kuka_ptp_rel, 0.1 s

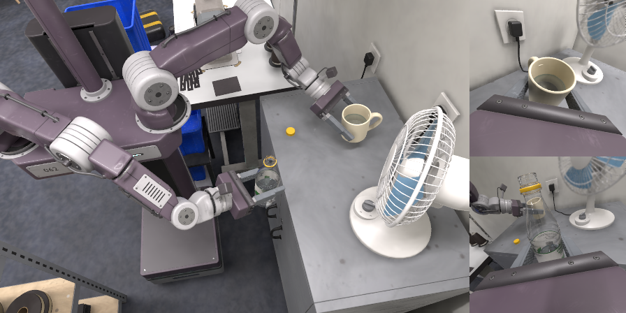R joints -56 83 56 105 53 44, 239 445 127, -33 89 -32, 94 34 -3, 57. L joints 111 74 81 97 60 21, 92 738 97, 69 59 -42, 61 -79 -10, 78. Torso joints 808. Camera 625 354 855, -55 0 -83, 14 99 -9

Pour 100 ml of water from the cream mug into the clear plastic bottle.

R: PTP_REL {A1 -0.46, A2 -0.59, A3 -0.12, A4 -1.20, A5 -1.51, A6 2.47}
R: GRIP(51.9)
L: PTP_REL {A1 0.29, A2 -1.25, A3 2.65, A4 -1.47, A5 2.02, A6 -3.91}
L: GRIP(67.6)
